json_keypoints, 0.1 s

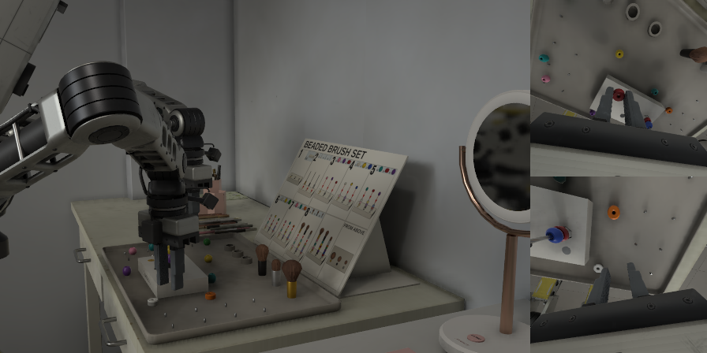R 357 -157 811, 0 0 -100, 51 -86 0, 29. L 434 66 865, 0 0 -100, 39 -92 0, 19. Base. Camera 227 -1116 1147, 30 94 -16, 95 -30 0
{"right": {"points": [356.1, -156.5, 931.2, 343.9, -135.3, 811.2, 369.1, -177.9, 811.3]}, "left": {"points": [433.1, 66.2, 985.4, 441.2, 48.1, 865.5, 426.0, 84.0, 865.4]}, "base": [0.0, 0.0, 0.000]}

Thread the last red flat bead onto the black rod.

{"right": {"points": [356.1, -156.8, 931.2, 343.9, -135.5, 811.2, 369.2, -178.1, 811.3]}, "left": {"points": [407.2, 31.9, 1010.4, 412.1, 15.8, 890.5, 403.3, 47.7, 890.4]}, "base": [-0.3, 0.0, 0.000]}
